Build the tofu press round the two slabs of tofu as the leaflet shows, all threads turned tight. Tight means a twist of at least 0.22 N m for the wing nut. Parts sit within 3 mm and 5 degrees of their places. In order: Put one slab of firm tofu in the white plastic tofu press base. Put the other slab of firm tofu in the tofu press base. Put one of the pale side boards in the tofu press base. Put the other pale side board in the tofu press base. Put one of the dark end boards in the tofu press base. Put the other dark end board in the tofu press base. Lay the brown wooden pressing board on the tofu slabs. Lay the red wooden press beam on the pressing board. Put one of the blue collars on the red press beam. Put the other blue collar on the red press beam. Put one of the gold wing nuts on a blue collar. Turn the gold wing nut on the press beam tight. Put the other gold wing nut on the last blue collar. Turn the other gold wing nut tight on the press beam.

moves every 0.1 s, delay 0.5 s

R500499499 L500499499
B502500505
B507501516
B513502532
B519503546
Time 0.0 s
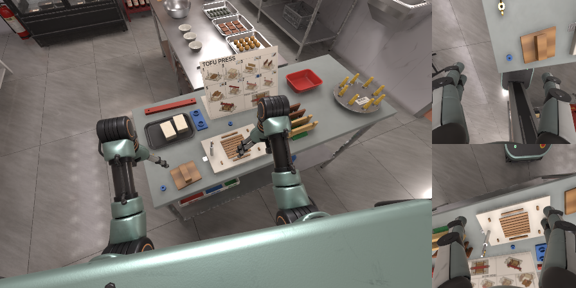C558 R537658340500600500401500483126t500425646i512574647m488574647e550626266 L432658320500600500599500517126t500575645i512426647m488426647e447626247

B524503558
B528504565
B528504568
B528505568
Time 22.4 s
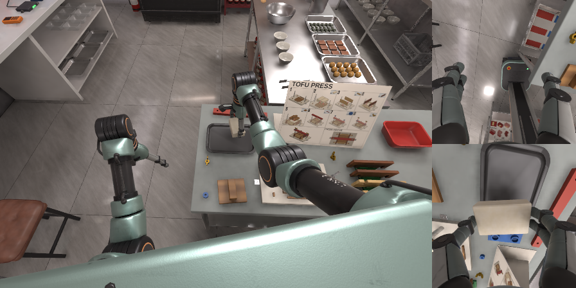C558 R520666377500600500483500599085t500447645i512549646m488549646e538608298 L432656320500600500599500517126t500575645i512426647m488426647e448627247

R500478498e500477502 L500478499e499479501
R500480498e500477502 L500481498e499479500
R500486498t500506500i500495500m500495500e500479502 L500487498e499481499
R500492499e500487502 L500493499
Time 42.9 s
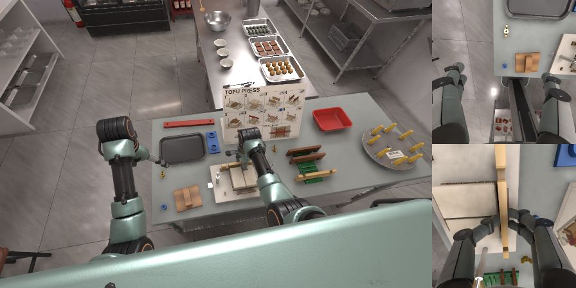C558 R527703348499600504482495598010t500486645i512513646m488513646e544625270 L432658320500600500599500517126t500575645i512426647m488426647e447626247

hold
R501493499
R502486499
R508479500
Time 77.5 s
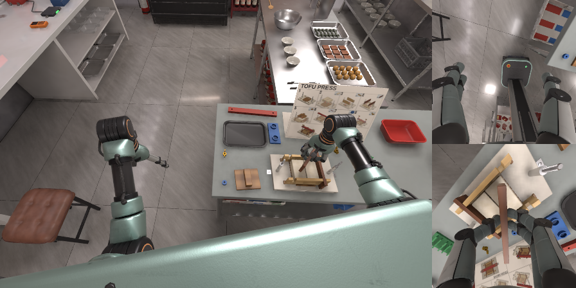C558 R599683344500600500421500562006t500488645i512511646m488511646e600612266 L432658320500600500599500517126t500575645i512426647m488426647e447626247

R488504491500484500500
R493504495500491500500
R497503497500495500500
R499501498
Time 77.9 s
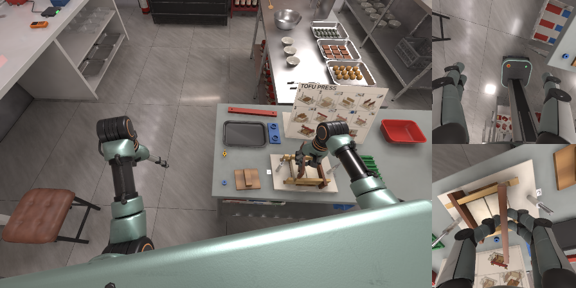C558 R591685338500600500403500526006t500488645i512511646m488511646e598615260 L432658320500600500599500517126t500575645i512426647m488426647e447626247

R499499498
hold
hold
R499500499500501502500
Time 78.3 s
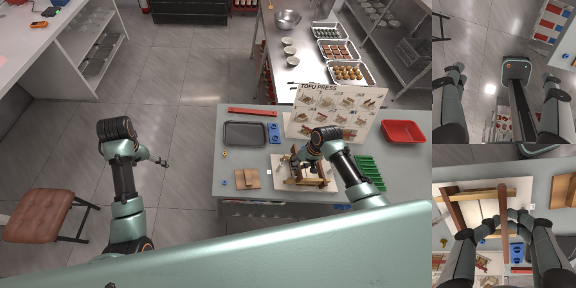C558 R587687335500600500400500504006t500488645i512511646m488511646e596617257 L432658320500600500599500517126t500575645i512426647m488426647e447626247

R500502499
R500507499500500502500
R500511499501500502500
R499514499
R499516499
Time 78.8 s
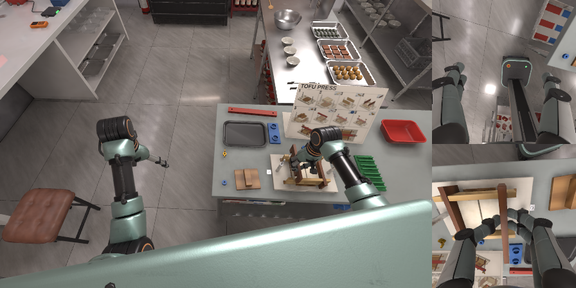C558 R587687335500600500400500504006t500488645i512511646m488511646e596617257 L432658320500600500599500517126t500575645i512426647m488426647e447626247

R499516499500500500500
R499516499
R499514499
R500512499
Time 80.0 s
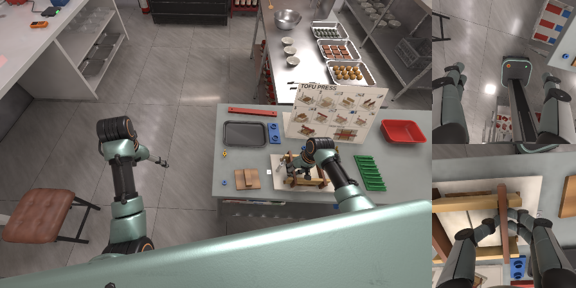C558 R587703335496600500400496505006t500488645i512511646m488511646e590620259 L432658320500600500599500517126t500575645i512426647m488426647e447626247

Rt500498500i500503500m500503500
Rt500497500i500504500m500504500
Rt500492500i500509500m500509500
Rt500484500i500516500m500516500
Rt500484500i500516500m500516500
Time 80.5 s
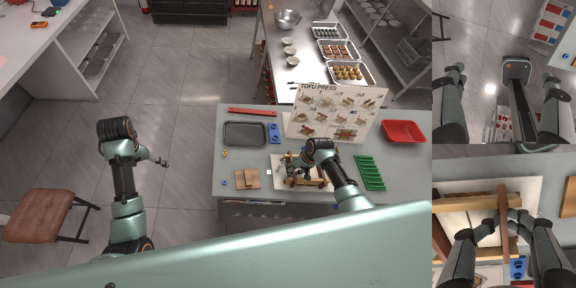C558 R587703335496600500400496505008t500486645i512512647m488512647e590620259 L432658320500600500599500517126t500575645i512426647m488426647e447626247

Rt500489500
hold
hold
hold
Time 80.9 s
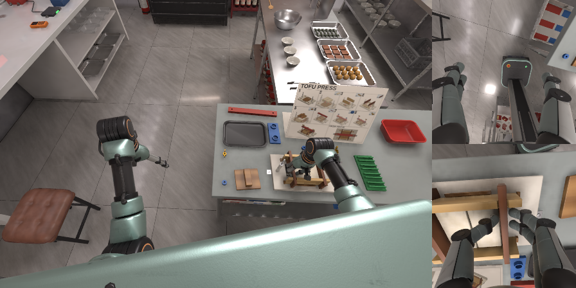C558 R587703335496600500400496505025t500478645i512520647m488520647e590620259 L432658320500600500599500517126t500575645i512426647m488426647e447626247

R500496499
R499490498
R495484496
R489480493500499500500
R479483488500498500500
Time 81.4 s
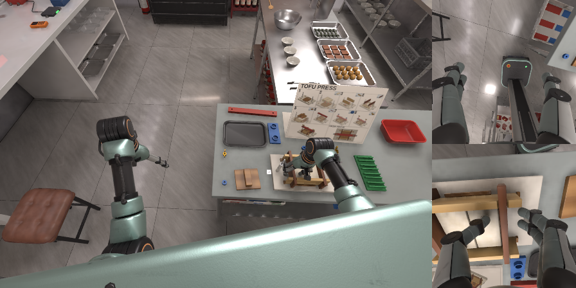C558 R587703335496600500400496505047t500467645i512531647m488532647e590620259 L432658320500600500599500517126t500575645i512426647m488426647e447626247

R467489483500498499500
R457496480500498499500
R452501481500497499500
R449504487500497499500
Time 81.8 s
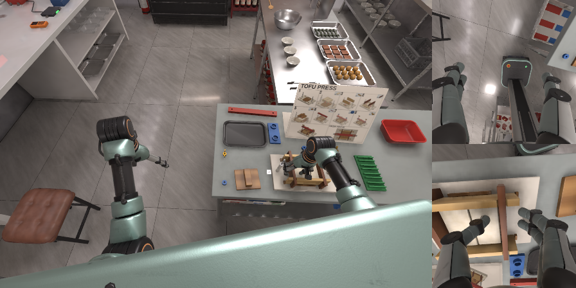C558 R586699335496600500400496505047t500467645i512532647m488532647e591619258 L432658320500600500599500517126t500575645i512426647m488426647e447626247

R448505496500497499500
R449505508500496499500
R451506516500496499500
R456506517500497499500
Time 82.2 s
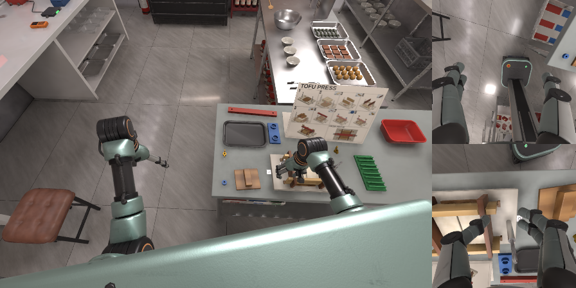C558 R573695328497600500400497502047t500467645i512532647m488532647e586623251 L432657320500600500599500517126t500575645i512426647m488426647e447626247

R465507514500498499500
R478506509
R489505504
R496503500
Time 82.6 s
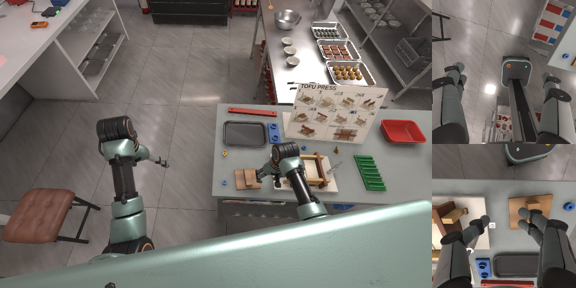C558 R549697328499600500400499496047t500467645i512532647m488532647e560629251 L432658321500600500599500517126t500575645i512426647m488426647e447626247

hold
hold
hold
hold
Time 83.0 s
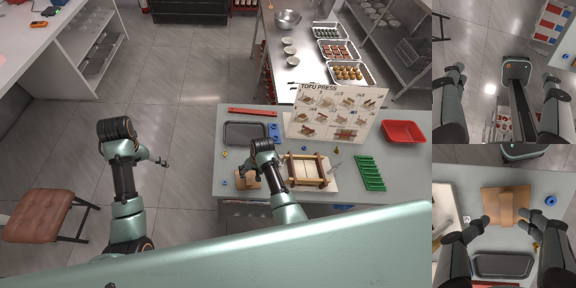C558 R537700333500600500400500494047t500467645i512532647m488532647e551628256 L432658320500600500599500517126t500575645i512426647m488426647e448626247

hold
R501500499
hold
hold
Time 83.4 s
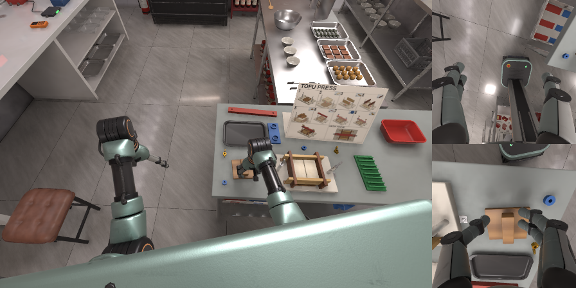C558 R535701334500600500400500494047t500467645i512532647m488532647e549628257 L432658320500600500599500517126t500575645i512426647m488426647e447626247

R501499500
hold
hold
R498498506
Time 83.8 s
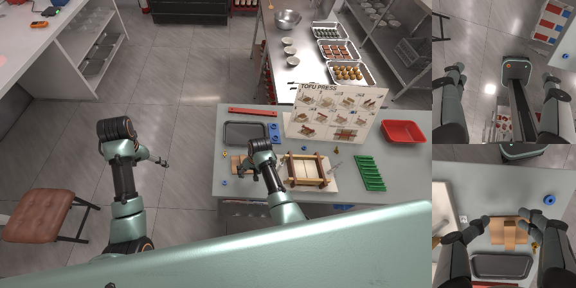C558 R535702334500600500400500494047t500467645i512532647m488532647e550628256 L432658320500600500599500517126t500575645i512426647m488426647e447626247

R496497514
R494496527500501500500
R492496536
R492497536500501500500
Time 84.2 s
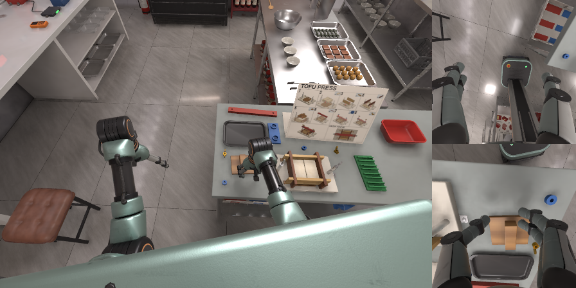C558 R536702334500600500400500494047t500467645i512532647m488532647e550628257 L432658320500600500599500517126t500575645i512426647m488426647e447626247

R493499529
R496501516501501500500
R499501506
R500501500
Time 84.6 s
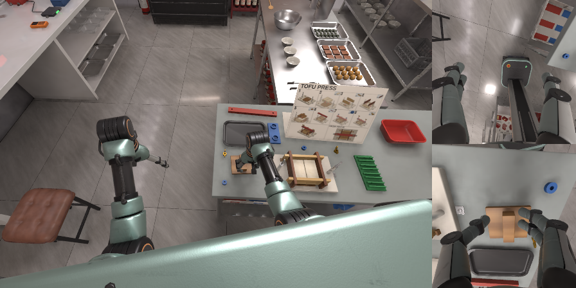C558 R534701343500600500400500495047t500467645i512532647m488532647e548627264 L432658321500600500599500517126t500575645i512426647m488426647e447626247

R500499499500500500500
hold
hold
R500505499t500504500i500496500m500496500
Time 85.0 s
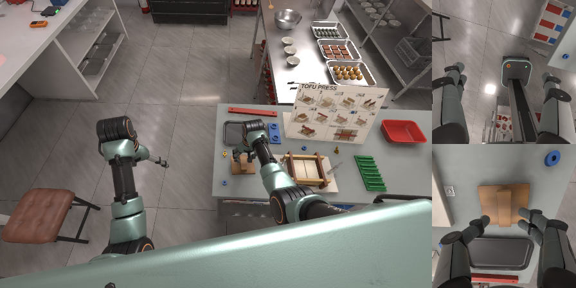C558 R531701353500600500400500496047t500467645i512532647m488532647e546622277 L432658320500600500599500517126t500575645i512426647m488426647e447626246

R500511499t500505499i500496499m500496499
R500518499t500503500i500497500m500497500
R500522499t500506499i500495499m500495499
R500520499t500512497i500490498m500490498
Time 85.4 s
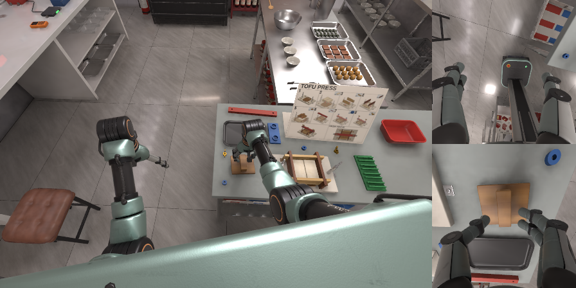C558 R531701354500600500400500496047t500467645i512532647m488532647e546622278 L432658320500600500599500517126t500575645i512426647m488426647e447626247

R500515499t500502500i500498500m500498500
Rt500496501i500502501m500502501
R500501498t500493502i500505501m500505501
Ri500503501
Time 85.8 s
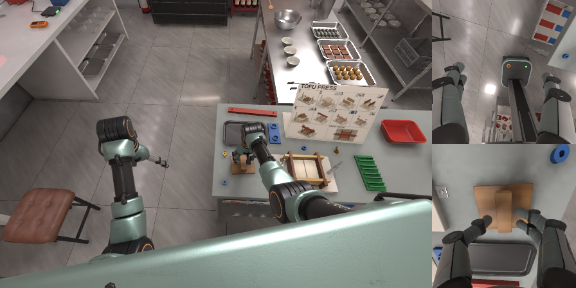C558 R531709354500600500400500496039t500472645i512528646m488528646e546620282 L432658320500600500599500517126t500575645i512426647m488426647e447626247

Rt500499500
Rt500504500i500496500m500496500
Rt500505500i500495500
Rt500505500i500495500m500495500
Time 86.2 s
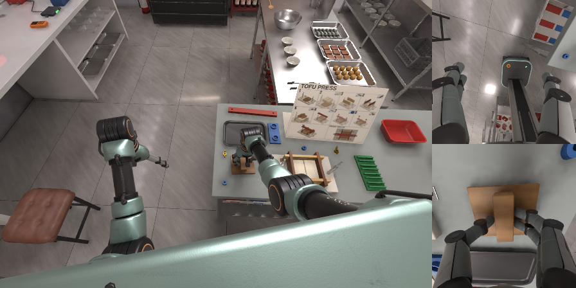C558 R531713354500600500400500496034t500474645i512525646m488526646e545619284 L432658320500600500599500517126t500575645i512426647m488426647e447626246

Rt500505500i500495500m500495500
Rt500505500i500495500m500495500
Rt500505500i500499500m500495500
Rt500504499i500496499m500497499
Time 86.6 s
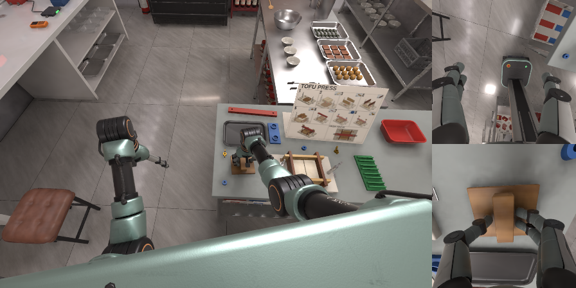C558 R531713354500600500400500496036t500473645i512526647m488526646e545619284 L432658320500600500599500517126t500575645i512426647m488426647e447626247

R500499499t500512495i500490496m500491497
Rt500520491i500484494m500485494
Rt500521491i500483494m500484494
R500497499t500521491i500483494m500483494
R500494499
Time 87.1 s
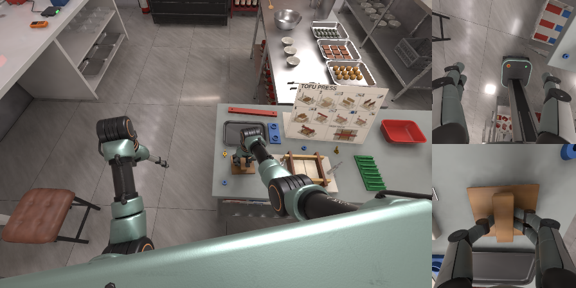C558 R531713354500600500400500496027t500478646i512522647m488522647e545619284 L432658320500600500599500517126t500575645i512426647m488426647e447626247

R500490499
R500480498
R500469499
R500459499
R501453499
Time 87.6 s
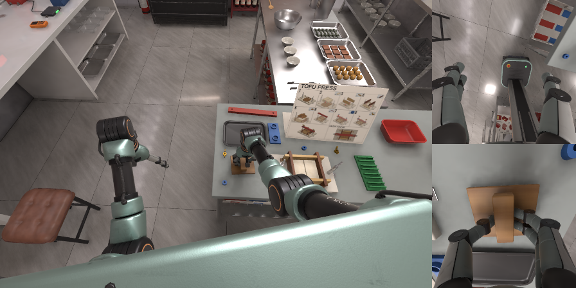C558 R531713354500600500400500496024t500479645i512521646m488521646e545619283 L432658320500600500599500517126t500575645i512426647m488426647e447626247

R505453498
R513456497500501500500
R525464495
R536470493499501500500
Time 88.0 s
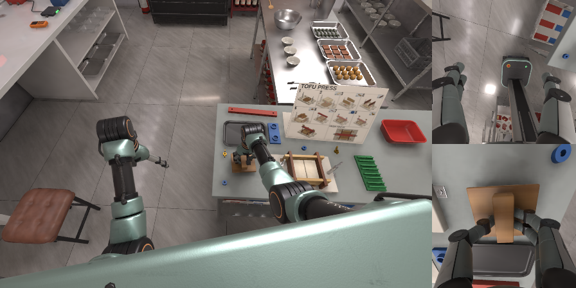C558 R531705354500600500400500496024t500479645i512521646m488521646e546621279 L432658320500600500599500517126t500575645i512426647m488426647e447626246

R545475492499502500500
R552478492
R553482491500501500500
R552485491500502500500
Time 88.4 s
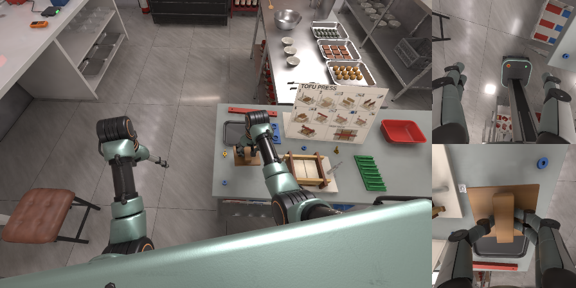C558 R534686353500600501400500497024t500480645i512521646m488521646e548624274 L432658320500600500599500517126t500575645i512426647m488426647e448626247

R552491491
R552498490500502500500
R553505490
R554510490500502500500
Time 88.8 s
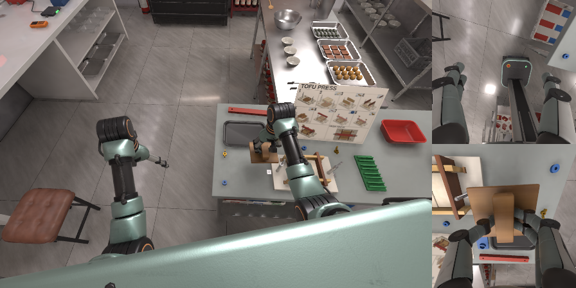C558 R555674350500600500400500499024t500480645i512521646m488521646e570624271 L432658320500600500599500517126t500575645i512426647m488426647e447626247

R551513491
R546516492500501499500
R534521493500501499500
R522526495500501500500
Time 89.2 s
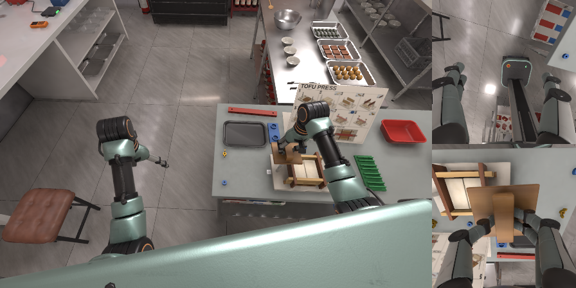C558 R575671347500600500400500501024t500480645i512521646m488521646e587619268 L432658320500600500599500517126t500575645i512426647m488426647e447626247

R509528497
R502526498
R499518499
R499509499
